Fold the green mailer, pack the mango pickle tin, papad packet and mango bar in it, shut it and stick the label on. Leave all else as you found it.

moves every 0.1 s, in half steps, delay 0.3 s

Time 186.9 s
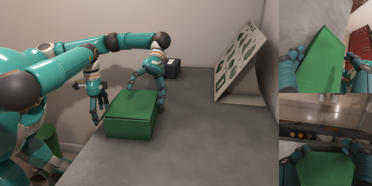C527 R459614433503600499512501599090t500446645i512553647m488553647e432553364 L502593430467562429420442487113t500565645i512436647m488434646e468567523

hold
R504498500t500501501 Lm500505501
R512488499
R517476497500498500500 Lm500506502
R520468496501498498500t500501500 Lm500507502
R519466498e495480502
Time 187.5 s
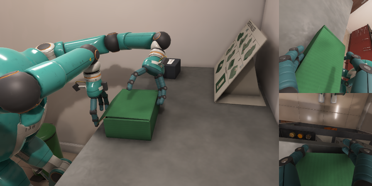C527 R459614433503600499512501599090t500446646i512553647m488553647e432554364 L502593430467562429420442487113t500565645i512436647m488434646e468567523

R516466499 Lm500510502
R514466498
R514466498 Lm500511503
R514466498 Lm500511503
R514466498m500501500 Lm500512503
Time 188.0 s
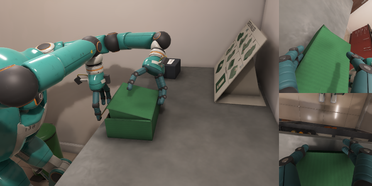C527 R462605432503600499511500599090t500446646i512553647m488552647e431550365 L502593430467562429419442487114t500565645i512436647m488432646e468567523

R519468498t500502499
R524476496 Lm500513503
R529482494
R532490493t500501500 Lm500514503
R531494495 Lm500514502
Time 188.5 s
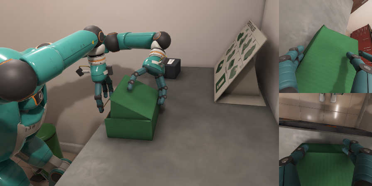C527 R466598431503600499511500599090t500446645i512553647m488553647e431547366 L502593430467562429419443487113t500565645i512436647m488433646e468567523

R521494497 Lt500499501
R510494498
hold
Rt500500501 Lt500496502
L498502499m500508502
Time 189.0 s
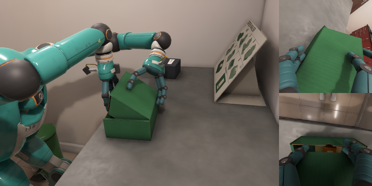C527 R472597430503600500511500599089t500447645i512553647m488553647e432548368 L502593430467561428420441487113t500567645i512436647m488438647e468567523

L503504499503502493500m500508501
L507506499505504485500t500495501m500507501
Rt500499500 L504510500507504481500t500494501
L499514502507504479500m500500501
R504496500 L495514502506506477500t500494501m500494499
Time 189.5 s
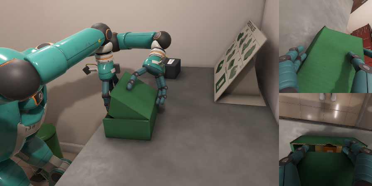C527 R472597430503600499511500599089t500446646i512553647m488553647e432548368 L503593430468563429418444487112t500568645i512436647m488442648e468567522

R500496500t500499499 L493510501506504478500m500492499
R483494503499500497500e492486494 L496508500504502486500t500495501
R465486504500500496500 L499508502502502492500m500496499
R452464489499500493500 L497510501502502486500
R443448471499500488500 L496514500504504478500t500497500
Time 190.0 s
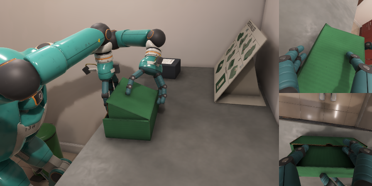C527 R470597431503600499511500599090t500446645i512553647m488553647e431547367 L501595430477571434409459488110t500565646i512436647m488438647e467564525

R448440451500500487500 L496514500505504474500t500498500
R462442434502502486500 L496516500505502474500
R483456417508504488500t500501500e433492421 L496514500503502475500t500499500
R499470407514504489500e425506415 L497514501503502475500
R506476401516504490500 L498514499505500476500t500499500
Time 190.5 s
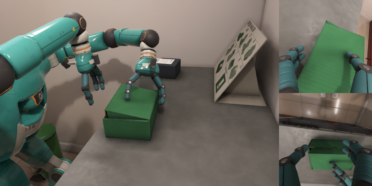C527 R458586423513599499511500599091t500445645i512553647m488553647e424541358 L501598430487576436404475490110t500563646i512436647m488436647e466563528

R507476400514506489500 L500514500504500478500t500499500e493486515
R509476400514506489500 L500510500502500486500t500499500
R508478407514504489500
R505486441508504493500 Lt500499501
L500516500502502496500
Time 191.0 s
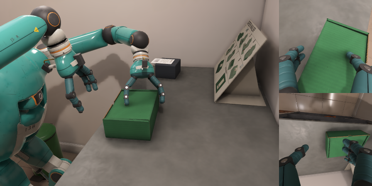C527 R458577397525596510515486598090t500446645i512553647m488553647e403543337 L500599430503578437401495490112t500565645i512436647m488436647e465560533

hold
hold
Lt500499501
hold
R508502477505504503500t500508500i500492500m500492500 L500496500t500491501i500508500m500508500
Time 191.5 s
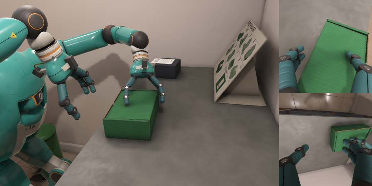C527 R459575387529594515516480597090t500446645i512553647m488553647e393546329 L500599430502577437401495490112t500565645i512436647m488436647e465560533

R519508434512510508500t500512500i500488500m500488500 L500460500t500488500i500512500m500512500
R525512403516514512500i500489500m500488500e467516480 L500424509503500493500i500511500m500512500
R526512395516518512500t500507500i500488500m500488500e472512485 L500412529504502486500t500493500i500511500m500512500
R519508421512514508500t500504500i500488500m500488500e485510491 L503430556506504478500t500496500i500512500m500512500
R509504462505506503500t500504500i500488500m500488500e493502497 L504460586509504471500t500496500i500512500m500512500
Rt500508500i500488500m500488500e498500499 L505482604511506467500t500494500i500512500m500512500
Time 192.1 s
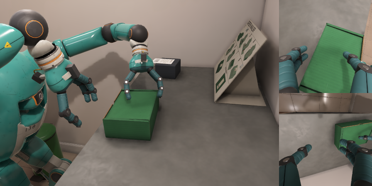C527 R462576375525595520523474594071t500456645i512543647m488544647e389549327 L500591431504579438401497490091t500555646i512446647m488446647e464556533

Rt500512500i500489500m500489500 L504490610511508466500t500492500i500512500m500512500
Rt500512500i500494500m500495500 L505492608512508464500t500491500i500512500m500512500
Ri500499500m500499500 L505494608512506464500t500491500i500512500m500511500
Rt500507498i500492498m500492498 L505494608512506464500t500491500i500505500m500505500e431498583
Rt500502500i500498500m500498500 L505492608511506466500t500488500i500506500m500505500
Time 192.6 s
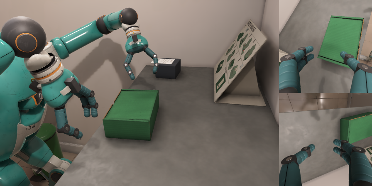C527 R464577365524594524530469590045t500465645i512527647m488527647e387550326 L502581454523580444403525496067t500547646i512462647m488463647e454550551

Rt500505499i500496499m500496499 L505492608511506466500t500488500i500503500
Rt500513497i500491498m500492498 L504494610512508464500t500497499i500505499m500504499
Rt500500501i500500499m500499500 L504496610512508464500t500488496i500511497m500511497
Rt500498502i500504501m500503501 L505496608511506466500t500497499i500502499m500502499
L507494609511506466500t500489498i500506499m500506499
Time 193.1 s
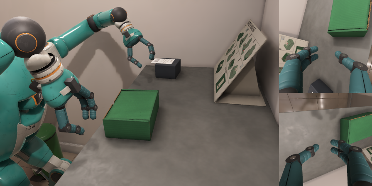C527 R464577365524594524530469590028t500476644i512521646m488521646e387550326 L504578487549572451420559507039t500530646i512474647m488474647e430552577

Ri500504501 L506494611512506464500t500502502i500495502m500494502
Rt500499500 L504496610512506464500e405508529
L505496608512508464500i500495501e415516522
L505496584508506473500
L503498541504502486500
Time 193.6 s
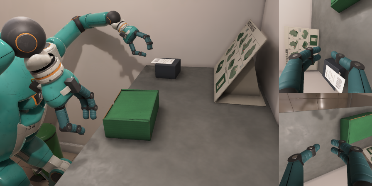C527 R464577365524594524530469590029t500476646i512523646m488522646e387550326 L506577514567558454442580517025t500522644i512480646m488480645e409553587

hold
hold
hold
hold
B501500501
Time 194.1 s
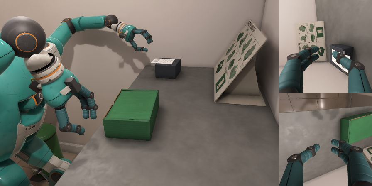C527 R464577365524594524530469590030t500476646i512523646m488522646e387550326 L507575531576547454460588524035t500527645i512475647m488475647e396555590

B502500511
B504500529
B507499544
B508499547
B506499539
B503500523
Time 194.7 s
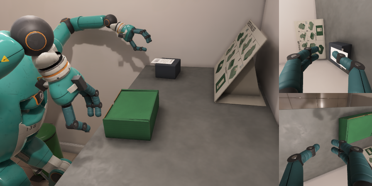C527 R469577369523594525526469591030t500476646i512523646m488522646e393550327 L505575537577547458459588523035t500527645i512475647m488475647e392555592

hold
hold
hold
hold
hold
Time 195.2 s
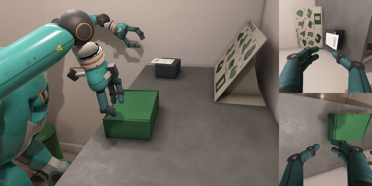C527 R481577383520594527516469594030t500476646i512523646m488522646e411550332 L498575554582547467457588518035t500527645i512475647m488475647e379555595

L500506500
L503534497
R499502497500498500500 L507564494
L508578493
L505576494500498500500
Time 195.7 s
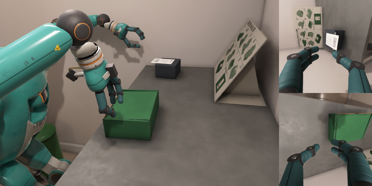C527 R481577383520594527516469594030t500476646i512523646m488522646e410550332 L498576553582547467457588518035t500527645i512475647m488475647e379555595

L503546497
L501516498
hold
hold
L500498500
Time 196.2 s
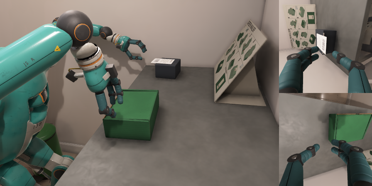C527 R481577382520594528515469594030t500476646i512523646m488522646e410550332 L500593552582547467456588517035t500527645i512475647m488475647e382554594

hold
hold
R498500499 L500498500
hold
hold
hold
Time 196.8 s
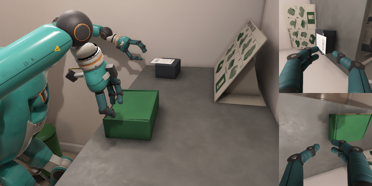C527 R481577382520594528515469594030t500476646i512523646m488522646e410550332 L500593552582547467456588517035t500527645i512475647m488475647e382554594

L515516496
L533530491500502500500
L541534488
L538528489
L534516489
L531506490
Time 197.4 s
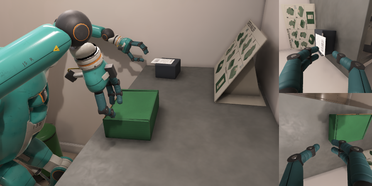C527 R480577382520594528515469594030t500476646i512523646m488522646e410550331 L503596551582547467456588518035t500527645i512475647m488475647e386554594

L529500489
L527500488
L516500494
hold
L500498500
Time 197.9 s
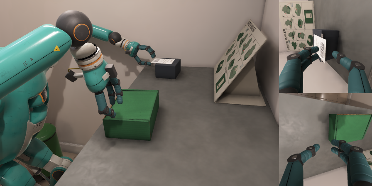C527 R481577382520594528515469594030t500476646i512523646m488522646e410550331 L513600547582547466456588518035t500527645i512475647m488475647e398556593

hold
Lt500496500i500504500m500505500
Lt500495500i500505500
Lt500495500i500505500m500505500
Lt500495500i500505500m500505500
Lt500495500i500505500m500505500
